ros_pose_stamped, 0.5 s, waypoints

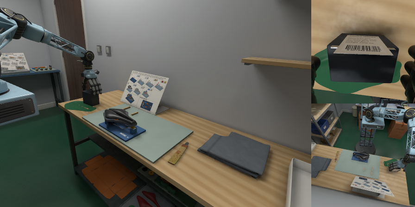R 749 411 119, -1 0 -100, 0 -100 0, 151, tips 0 -88 176, 30 85 179, 0 86 178, -30 85 178. Base. Camera -36 -726 514, 79 50 -36, 55 -84 4
pose: {position: {x: 0.7487, y: 0.4113, z: 0.1193}, orientation: {x: 1.000, y: -0.001, z: -0.003, w: 0.002}}
gripper: {position: 0.1508}
thumb: {thumb_x: 0.0000, thumb_y: -0.0882, thumb_z: 0.1762}
index: {index_x: 0.0303, index_y: 0.0855, index_z: 0.1785}
middle: {middle_x: 0.0000, middle_y: 0.0859, middle_z: 0.1784}
ring: {ring_x: -0.0303, ring_y: 0.0847, ring_z: 0.1781}
base: {forward: 0.0000, left: 0.0000, turn_left: 0.000}

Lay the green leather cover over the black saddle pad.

pose: {position: {x: 0.7496, y: 0.4118, z: 0.0781}, orientation: {x: 1.000, y: -0.001, z: -0.002, w: 0.001}}
gripper: {position: 0.1371}
thumb: {thumb_x: 0.0000, thumb_y: -0.0817, thumb_z: 0.1764}
index: {index_x: 0.0303, index_y: 0.0773, index_z: 0.1787}
middle: {middle_x: 0.0000, middle_y: 0.0766, middle_z: 0.1786}
ring: {ring_x: -0.0303, ring_y: 0.0748, ring_z: 0.1782}
base: {forward: -0.0001, left: 0.0000, turn_left: 0.001}
